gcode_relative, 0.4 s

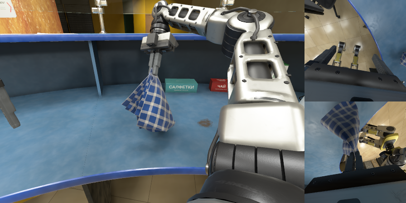R 361 -454 284, -16 50 -85, -99 -3 16, 5. L 402 -32 272, 0 0 -100, 0 -100 0, 110. Camera 93 -74 409, 52 -72 -46, -81 -58 0

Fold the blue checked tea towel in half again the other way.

T1 G91 G1 X-69.0 Y-5.0 Z1.0 A0.1 B1.6 C-5.5 S0.0
